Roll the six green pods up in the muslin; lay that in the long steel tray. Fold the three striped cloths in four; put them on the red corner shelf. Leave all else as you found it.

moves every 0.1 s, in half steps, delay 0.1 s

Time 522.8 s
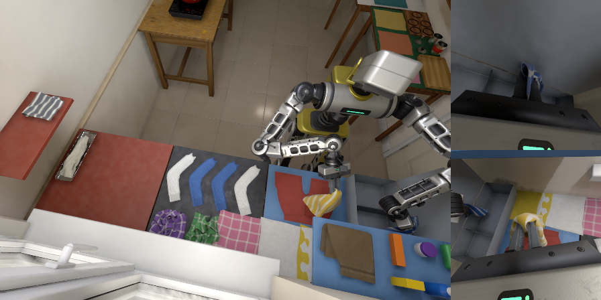C564 R619719306519568429403501476010e548719357 L713749280577559475487476404004e726681323

hold
hold
hold
hold
hold
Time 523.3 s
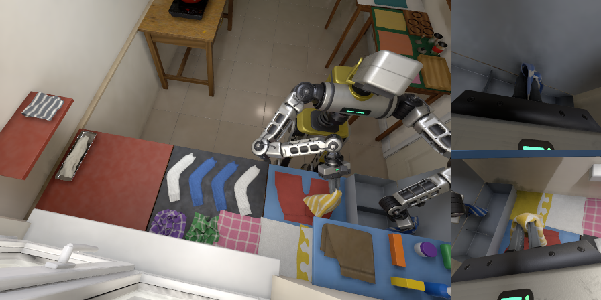C564 R619719306518568429403501476010e548719357 L713749280577559475487476404004e726681323

hold
hold
hold
hold
hold
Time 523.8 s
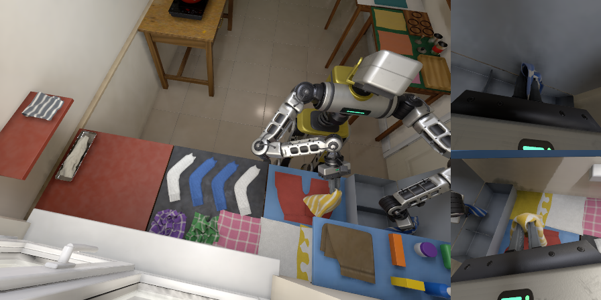C564 R619719306519568429403501476010e548719357 L713749280577559475487476404004e726681323

hold
hold
hold
hold
hold
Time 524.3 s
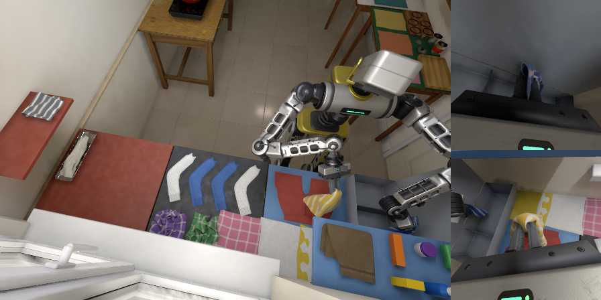C564 R619719306518568429403501476010e548719357 L713749280577559475487476404004e726681323

R504500500498498500500 L496490504502508502500
R508500499496498500500 L491480509502516506500
R512498501494496498500 L485470515503522510500
R514498501494494498500 L484466521505526512500
R514498501494494498500 L482464523507530512500
